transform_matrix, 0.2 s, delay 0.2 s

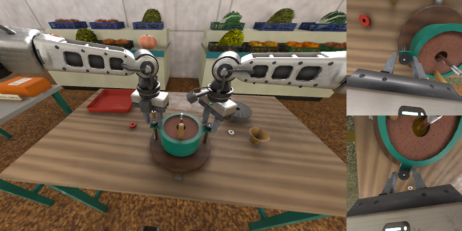R 429 -110 130, 0 0 -100, 86 51 0, 40. L 436 98 131, 0 0 -100, -22 -97 0, 40. Base. Head 3 41. Camera 124 5 438, 75 5 -66, 6 -100 0
right matrix: -0.506 0.862 0.000 0.429 0.862 0.506 -0.003 -0.110 -0.002 -0.002 -1.000 0.130; gripper: 0.040
left matrix: 0.975 -0.224 -0.002 0.436 -0.224 -0.975 0.000 0.098 -0.002 0.000 -1.000 0.131; gripper: 0.040
base: 0.000 0.000 0.000
head: 0.061 0.719

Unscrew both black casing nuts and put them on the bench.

right matrix: 0.354 0.935 -0.001 0.429 0.935 -0.354 0.000 -0.111 0.000 -0.001 -1.000 0.130
left matrix: 0.437 -0.900 0.000 0.435 -0.899 -0.437 0.001 0.098 -0.001 0.000 -1.000 0.131
